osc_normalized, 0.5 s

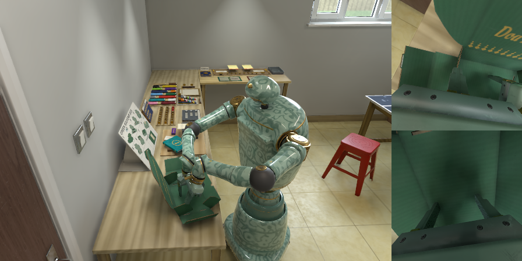R 502 -7 15, 0 -1 -100, 100 -2 0, 84. L 561 126 94, 35 -2 -94, -8 -100 -1, 0. Base. Camera 863 958 990, -33 -80 -50, -92 38 0

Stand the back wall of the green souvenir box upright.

[0.000, 0.000, 0.000, 0.000, 0.000, 0.000, -0.55, -0.008, 0.000, -0.044, 0.000, 0.008, -0.004, 0.99, 0.000, 0.000, 0.000]
